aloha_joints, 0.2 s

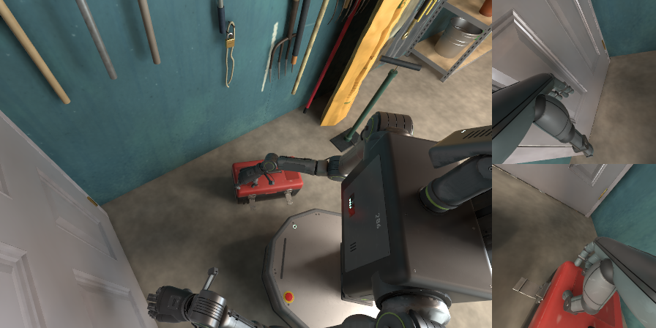R joints -7 16 82 38 -44 -36, 459 -355 190, 0 0 -100, 93 36 0, 40, tips 18 16 140, 18 95 141, 7 52 88, -12 48 78, -25 46 71. L joints 20 11 120 8 -102 10, 601 266 546, 0 0 -100, -100 0 0, 114, tips 18 13 147, 25 -124 148, 5 -124 149, -15 -125 145, -33 -123 122. Torso joints 409. Camera 455 303 1509, 2 -52 -85, -98 -18 9
[0.342, 0.189, 2.098, 0.135, -1.776, 0.176, 1.00, 0.018, 0.013, 0.147, 0.025, -0.124, 0.148, 0.005, -0.124, 0.149, -0.015, -0.125, 0.145, -0.033, -0.123, 0.122, -0.116, 0.271, 1.437, 0.656, -0.765, -0.635, 0.35, 0.018, 0.016, 0.140, 0.018, 0.095, 0.141, 0.007, 0.052, 0.088, -0.012, 0.048, 0.078, -0.025, 0.046, 0.071, 0.409]

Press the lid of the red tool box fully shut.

[0.342, 0.189, 2.097, 0.134, -1.776, 0.175, 1.00, 0.018, 0.013, 0.147, 0.025, -0.124, 0.148, 0.005, -0.124, 0.149, -0.015, -0.125, 0.145, -0.033, -0.123, 0.122, -0.114, 0.269, 1.425, 0.660, -0.756, -0.643, 0.35, 0.018, 0.015, 0.140, 0.018, 0.095, 0.141, 0.007, 0.052, 0.088, -0.012, 0.048, 0.079, -0.025, 0.046, 0.071, 0.409]
